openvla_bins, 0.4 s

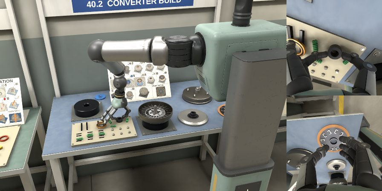R 623 -24 1528, -11 90 41, 22 43 -88, 27, tips 0 -23 145, 23 22 146, 0 21 146, -23 22 146. L -143 139 1488, -6 90 42, 88 -15 44, 32, tips 0 27 129, 23 -98 133, 0 -23 130, -23 -98 133. Base. Camera 827, -2 -88 -47

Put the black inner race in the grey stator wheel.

128 128 128 128 128 128 55 128 128 128 128 128 128 128 128 128 128 128 128 127 111 119 128 128 128 34 128 127 128 128 135 132 128 129 128 128 134 132 128 128 128
